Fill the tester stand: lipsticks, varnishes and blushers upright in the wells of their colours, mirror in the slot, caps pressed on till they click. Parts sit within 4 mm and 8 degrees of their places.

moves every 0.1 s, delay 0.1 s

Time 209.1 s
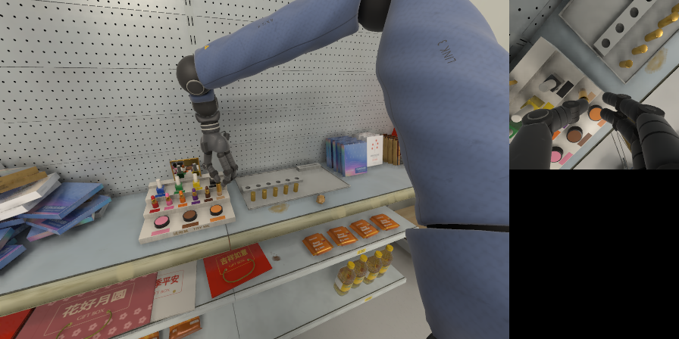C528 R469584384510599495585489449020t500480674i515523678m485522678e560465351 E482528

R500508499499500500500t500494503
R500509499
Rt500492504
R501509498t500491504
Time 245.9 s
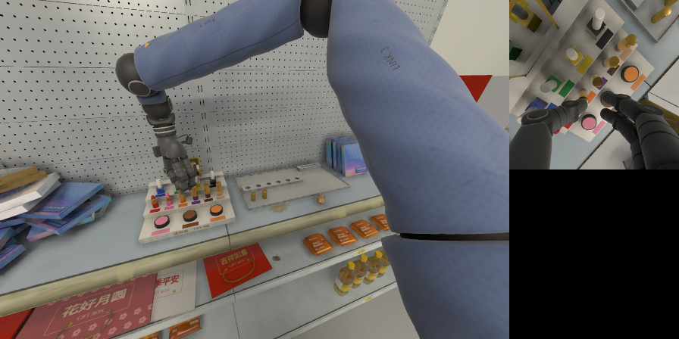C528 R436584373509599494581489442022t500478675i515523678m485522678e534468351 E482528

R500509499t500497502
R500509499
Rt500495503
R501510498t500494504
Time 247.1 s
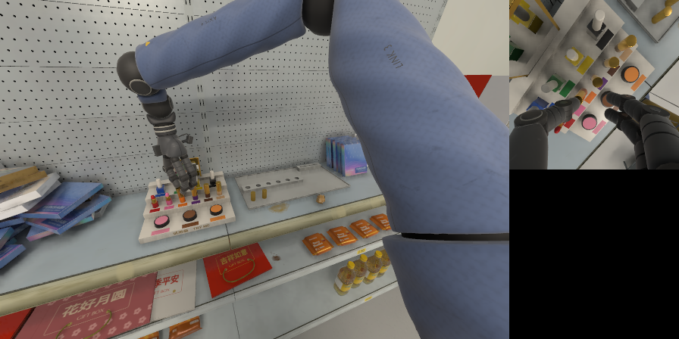C528 R437582373508599494581490442052t500457679i515532678m485531678e534466350 E482528

R521487503t500505499
R534486507t500511498
R544489510t500512498e536492497
R548492511501500499500
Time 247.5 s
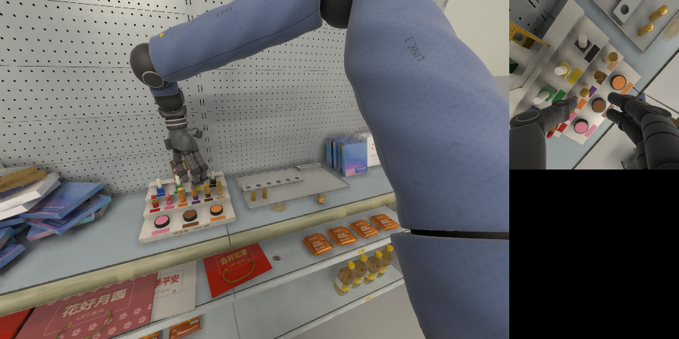C528 R450578376509599494581489442047t500463677i515532678m485532678e546463348 E482528

R550495511
R550497511
R551499512
R550501512501500499500e540501496
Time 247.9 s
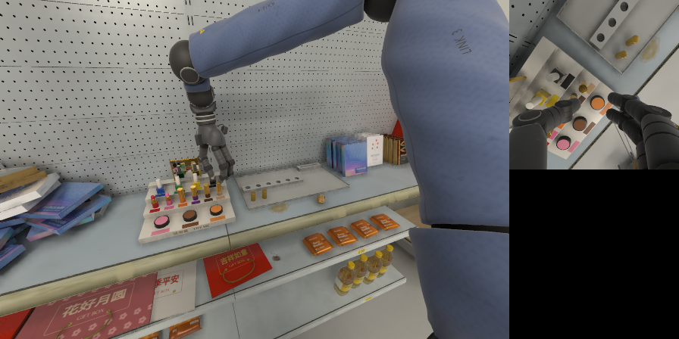C528 R471577382509599494581490442044t500466676i515532678m485532678e565462347 E482528

R550503512e540501494
R549504511e538503495
R550508511501500499500e538507497
R547511511e536509498
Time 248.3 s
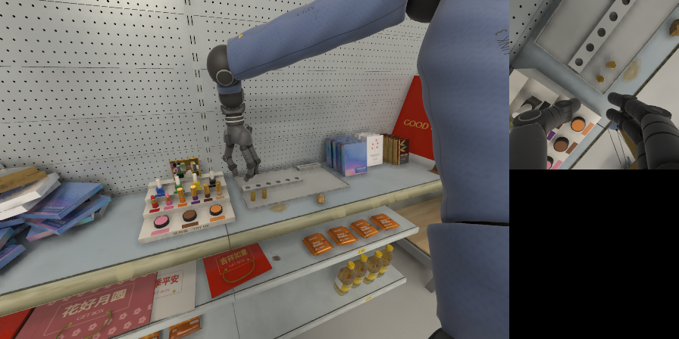C528 R493579388509600496581490442044t500466676i515532678m485532678e583463345 E482528

R540515508e531510500
R532517507501500499500
R521518504
R511518501
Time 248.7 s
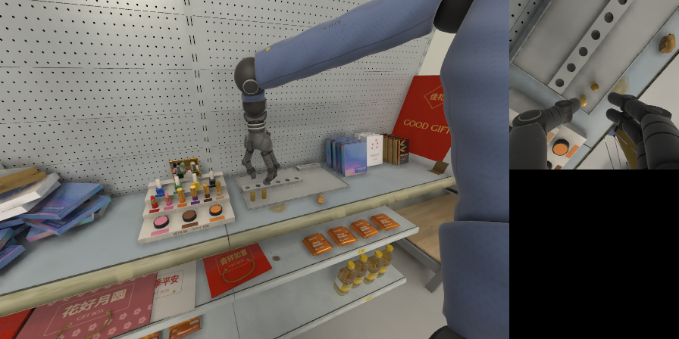C528 R507587391509600496581490442044t500466676i515532678m485532678e593468345 E482528

R504514499
R501509499
hold
R499500498
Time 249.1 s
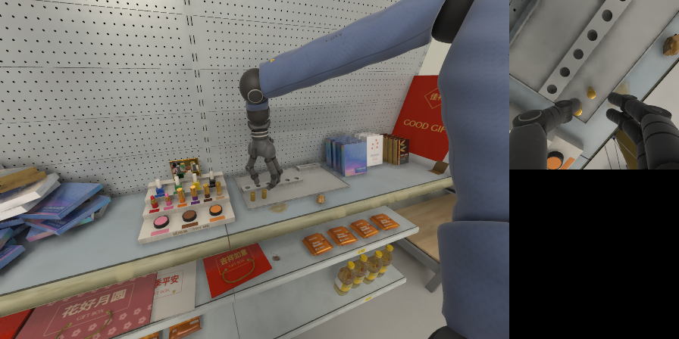C528 R509592391510599496581490442044t500466676i515532678m485532678e594470347 E482528

hold
hold
hold
R499507500501500501500t500508500i500491500m500492500
R498515500502500502500t500512500i500487500m500488500
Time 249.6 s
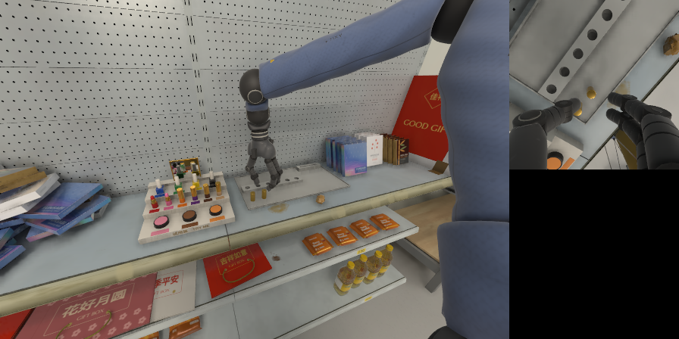C528 R509592391509599497581490442044t500466676i515532678m485532678e595471348 E482528

R498520499502500502500t500512500i500487500m500488500
R498520499t500512500i500488500m500488500e506518512
R498516499t500502499i500497499m500498499e506520514
R498512499t500506498i500494498m500495498e506519513
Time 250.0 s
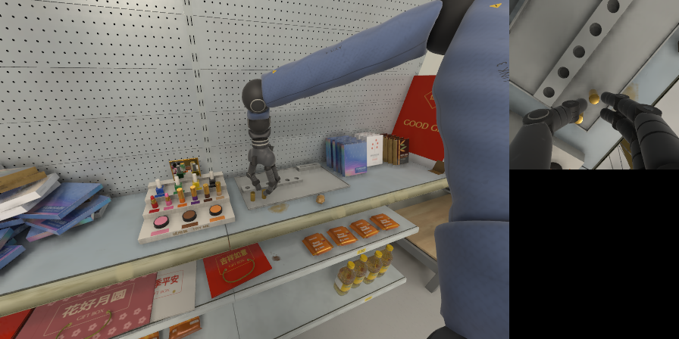C528 R508601392508600498581493442016t500480677i515518679m485519678e597478352 E482528

R499506499t500501500i500498499m500499500
R500503498t500506499i500494499m500495500
Rt500510497i500491497m500493498
Rt500513495i500489496m500491497
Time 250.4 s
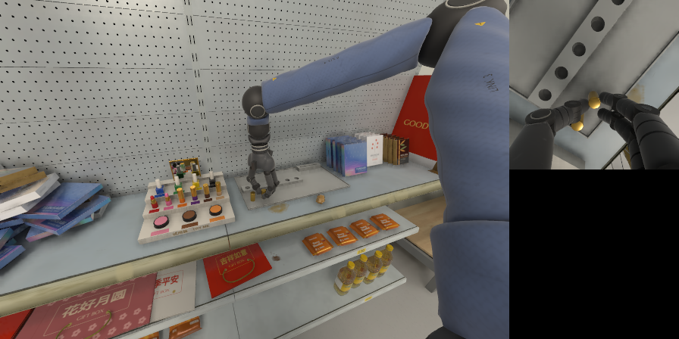C528 R508604392507600499581493442012t500482676i515517678m485516677e598480354 E482528

Ri500489496
Ri500488496
hold
R499499499i500487496
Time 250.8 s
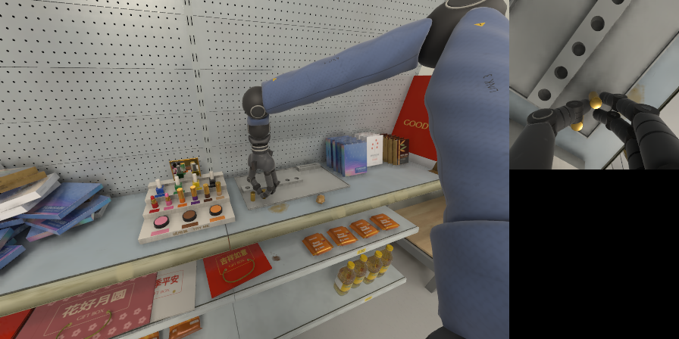C528 R508604392507600499581493442006t500484675i515517678m485508675e598480354 E482528

R499497499
R500494499
R500490498t500509497i500485495m500499500
R499487498
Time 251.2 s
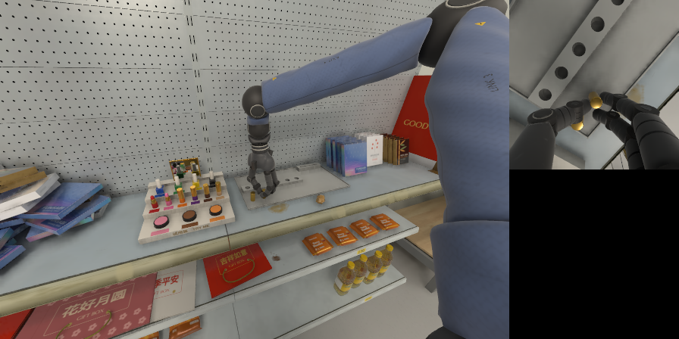C528 R508602392507600499581493442006t500485675i515518679m485508675e598479353 E482528

R499489498
R499493499
R499496499
Rt500508497i500487495
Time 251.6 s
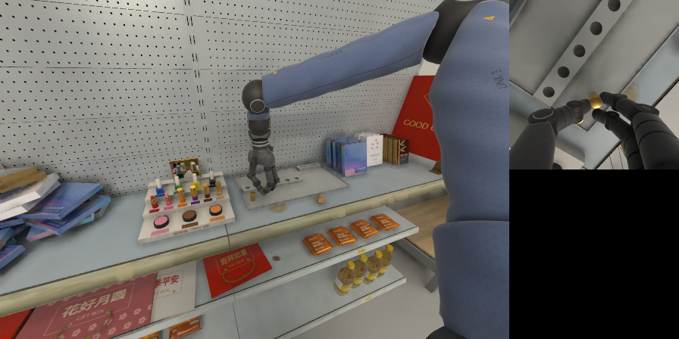C528 R508599392507600499581493442005t500485675i515518679m485507675e598478352 E482528

Rm500501500
Rt500507497
R499498499t500508497i500486495
R499492499t500509496i500485494m500499500
R496484498t500510496i500484494
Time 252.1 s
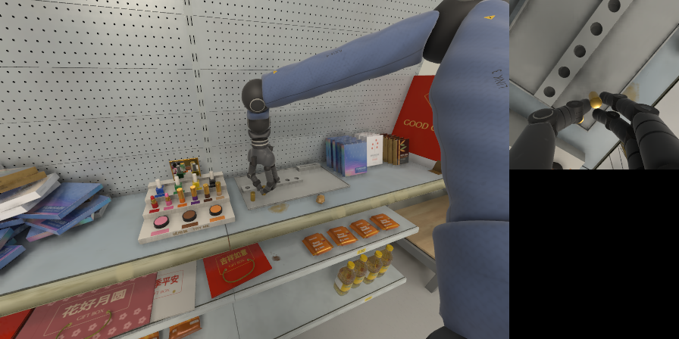C528 R508599392507600499581493442006t500484676i515518679m485508675e598478352 E482528

R487473495
R475466493500500499500e478482494
R462465491m500499500e465479495
R453470488500500498500
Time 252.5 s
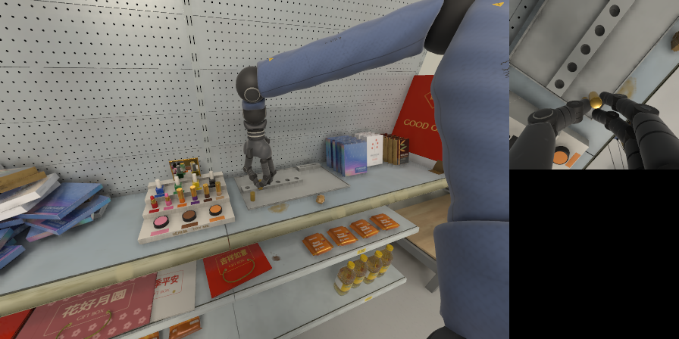C528 R500587390508600499581493442005t500485675i515518679m485507675e589470349 E482528

R448476487
R447481487499500499500
R447485486499500499500e451491502
R445488486e449492500
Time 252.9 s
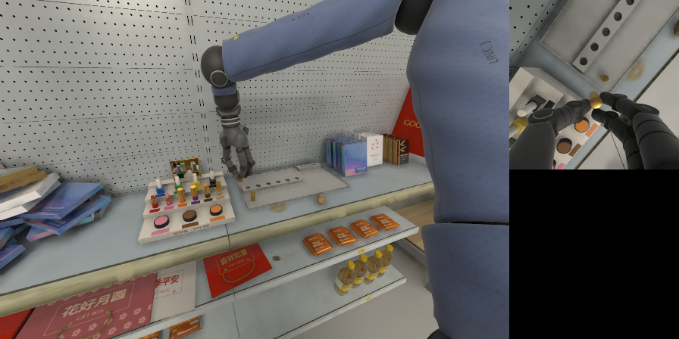C528 R479578385510599498581491442005t500485675i515518679m485506675e569465349 E482528

R443491485e446488494
R443493485500500499500e444487489
R444494485e445492491
R444497486e449501496
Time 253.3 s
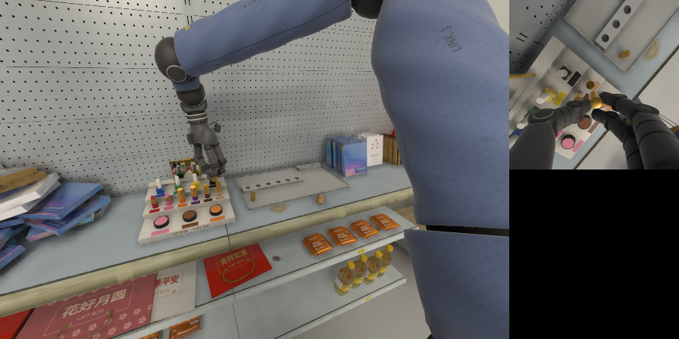C528 R456574379512599498580489442005t500485675i515518679m485506675e545460345 E482528

R444499486500500500500e448506498
R445501486e447508497
R450504487500500500500e452509496
R456506488500500500500
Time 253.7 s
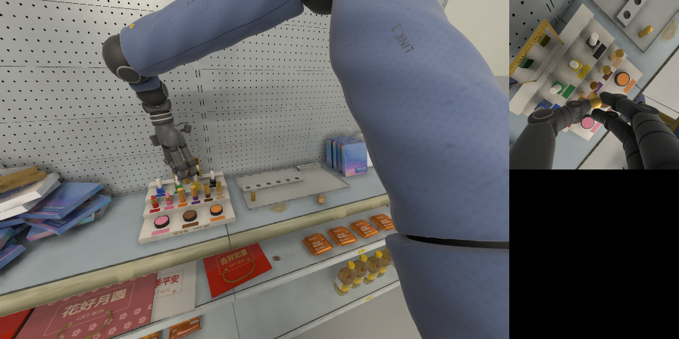C528 R433575374513599498580488442005t500485675i515518679m485506675e523461342 E482528

R466509491500500500500
R476511494500500500500
R487511496
R496509497
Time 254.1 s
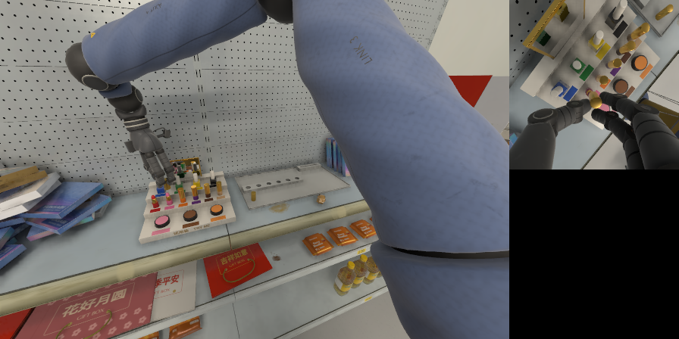C528 R420579371514599497580487442005t500485675i515518679m485506675e512465342 E482528

hold
hold
R500499499
hold
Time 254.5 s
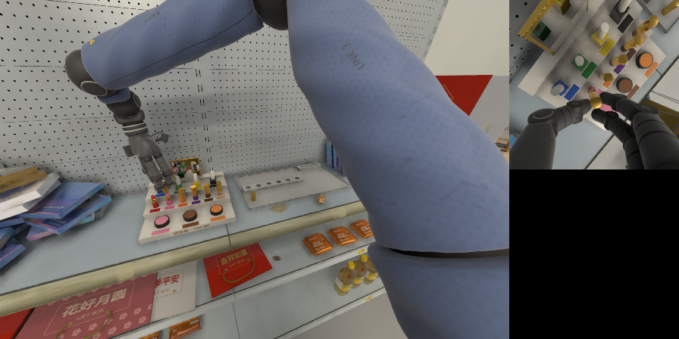C528 R419581371514599497580487442005t500485675i515518679m485506675e513466343 E482528

hold
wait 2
R499500498
R500502499
R500505499
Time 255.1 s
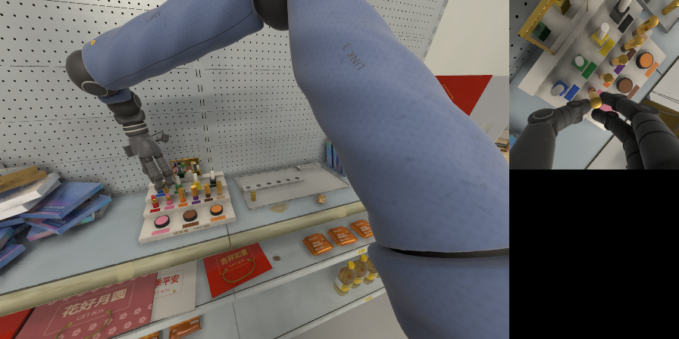C528 R419581371514599497580487442005t500485675i515518679m485506675e513466343 E482528

R500507499
R499508498t500509497i500483493
R499509498
R499510499
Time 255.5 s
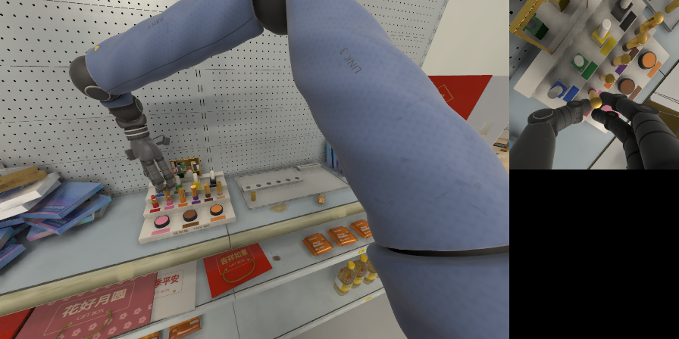C528 R420585371514599497580487442005t500484676i515517678m485506675e513468345 E482528

R500510499
R500508499
R499505498
R499502498
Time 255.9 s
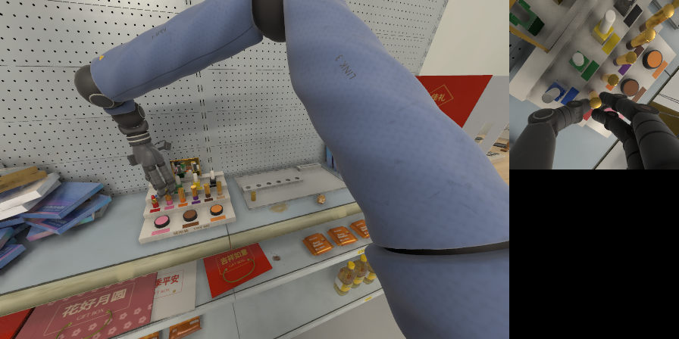C528 R420589371514599497580487442005t500484676i515517678m485506675e512470347 E482528

hold
hold
Rt500505498i500492497
R499498499t500501500i500499500
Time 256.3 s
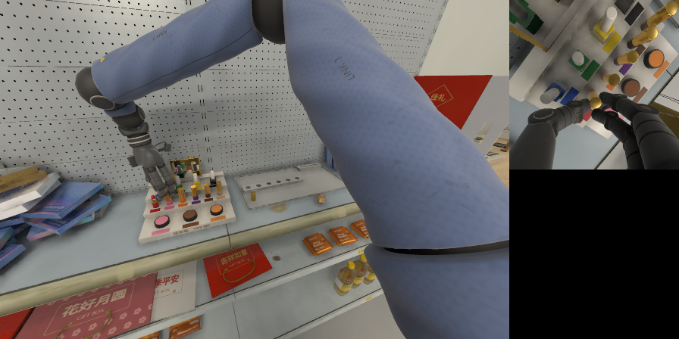C528 R420589371514599497580487442005t500484676i515517678m485506675e512471347 E482528

Rt500498500i500501500m500502500
R500497499t500497500i500502500m500503500
R500493498t500496499i500503499m500505500
R500489498t500494500i500505500m500510502
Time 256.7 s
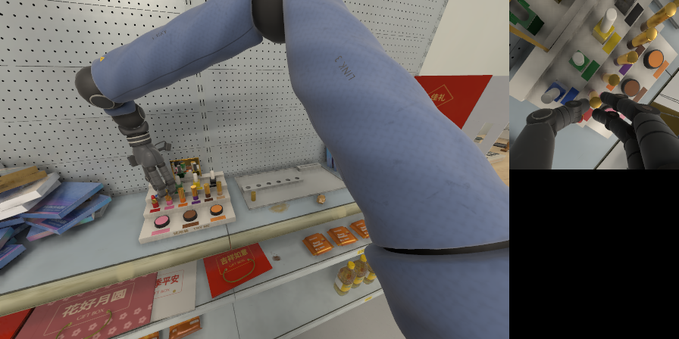C528 R420588371514599497580487442011t500481676i515520678m485509675e513470346 E482528

R501486498m500511502
R503485498i500502500m500510503
R506488497499500501500m500507502
R510491496498500502500
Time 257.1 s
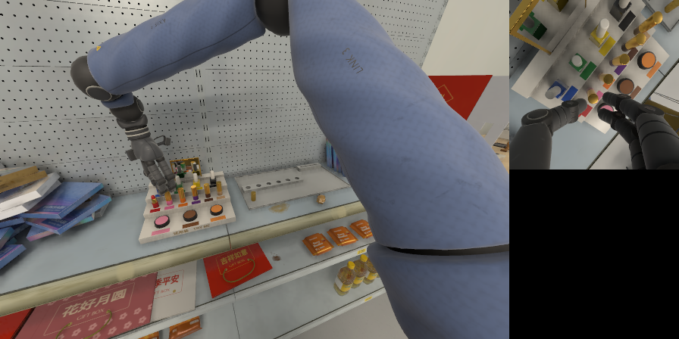C528 R421583370513599497580488442023t500476676i515523678m485520677e515467345 E482528

R512495497497500502500i500499500
R510498496497500502500
R506502497
R503505497m500501500
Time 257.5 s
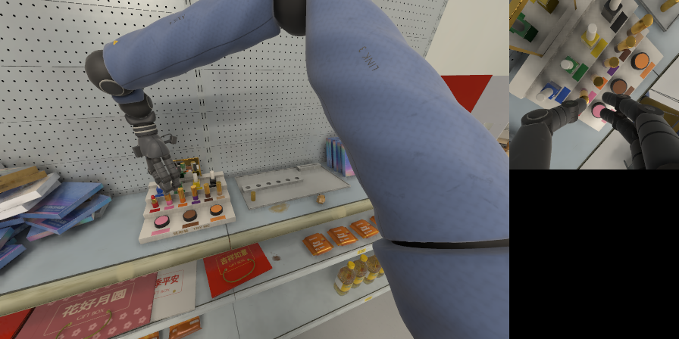C528 R425582369510599494581488442023t500476676i515522678m485521678e522468348 E482528

R500506498
R499507499
R500508499
R500509499t500496502e498504503
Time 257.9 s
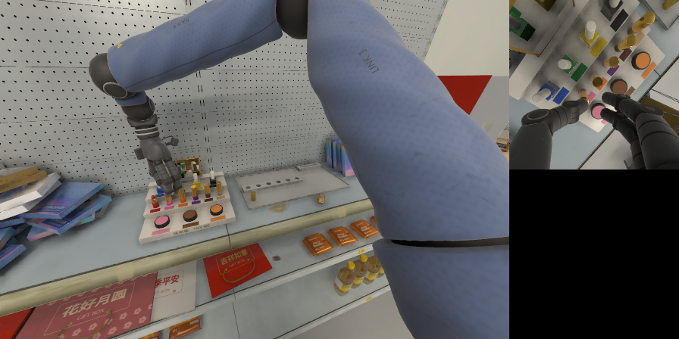C528 R425584369509599494581489442020t500479675i515522678m485522678e523469349 E482528

R501509499t500495503
R501509498499500499500t500494504
Rt500493504
R501509498t500492505
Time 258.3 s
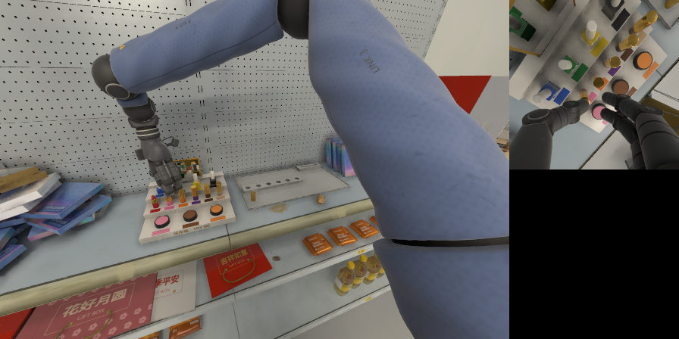C528 R425584370508599494581490442019t500481674i515522678m485522678e524468350 E482528

Rt500490505
hold
R501509498t500484505i500504500m500504501
R501503498t500476504i500510500m500510500
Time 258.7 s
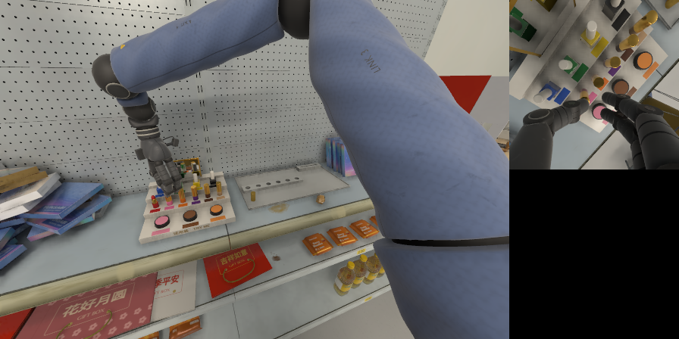C528 R425584370508600495581490442021t500479675i515523678m485523678e524468350 E482528

R502497498t500474503
R504493499499502498500t500477502
R508491501499504498500m500503500
R520487504500506499500t500504499
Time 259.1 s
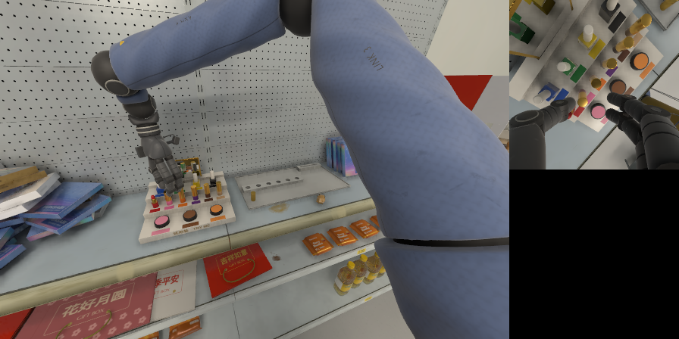C528 R427581370510599493579488440057t500453679i515532678m485532678e525467348 E482528

R532487507501508500500t500512498
R543489510501509500500t500513498
R548492512501509499500e542496503
R549495512501509499500e542497502
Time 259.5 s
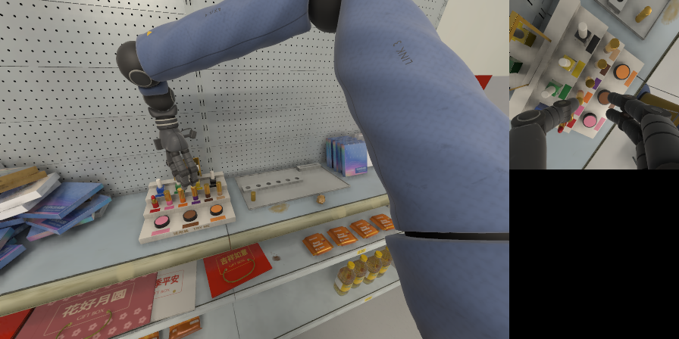C528 R444577374508599494571490430045t500465677i515532678m485532678e542465350 E482528

R549497512500509499500e543500502
R550499512500509499500e544502503
R550501512501509499500e543504502
R550503512501509499500e543506502
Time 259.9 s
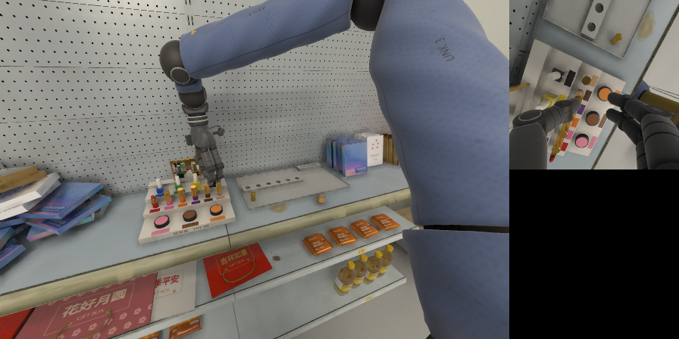C528 R465577380508599493561490421044t500466677i515532678m485532678e562465350 E482528

R550506512501509499500e542508501
R548508512501509499500e540509501
R545511511501508499500e537511502
R539514509501508499500e533513503
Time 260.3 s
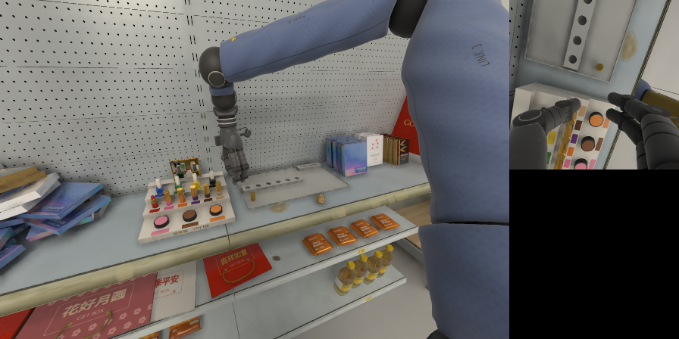C528 R486581386507600493550491414044t500466677i515532678m485532678e580469351 E482528

R532517507501508499500e527514504
R521519504501506499500e517513506
R511518502501505499500
R503513499
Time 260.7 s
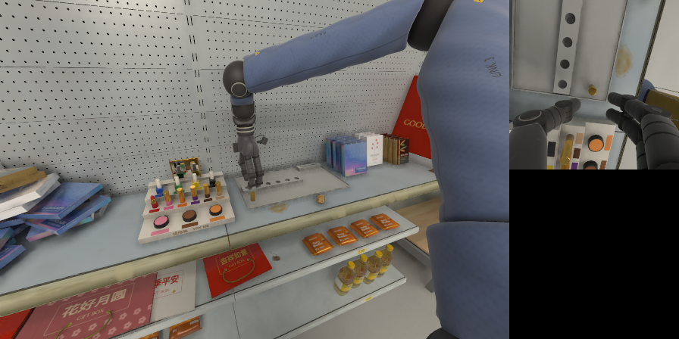C528 R496589388507600494541491409044t500466677i515532678m485532678e588474352 E482528

R500509498
hold
hold
hold
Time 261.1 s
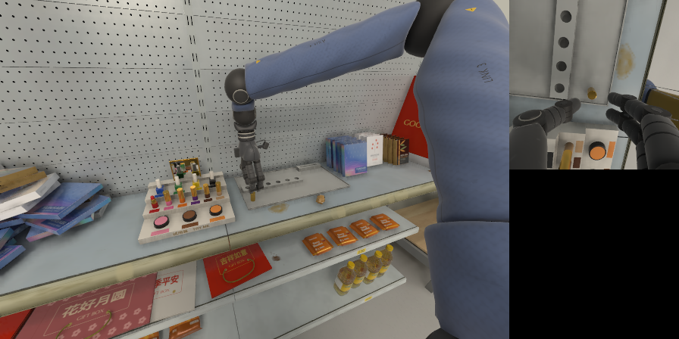C528 R496592388507600494541491409044t500466677i515532678m485532678e588475353 E482528

hold
hold
R499507500500500501500t500508500i500491500m500492500
R499515500501500502500t500512500i500487500m500488500
R499520500t500512500i500487500m500488500
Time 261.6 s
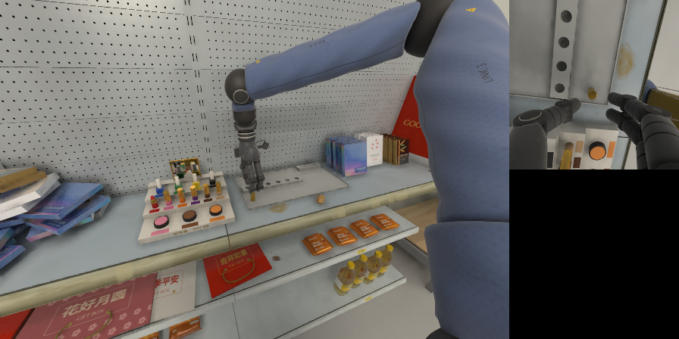C528 R496594389507600494541492409037t500469677i515529678m485529678e590477355 E482528

R499519499t500512500i500488500m500488500
R498516499t500503499i500497499m500498499e499509507
R498511499t500502500i500496500m500498500e500506504
R499506498t500502499i500497498m500498499
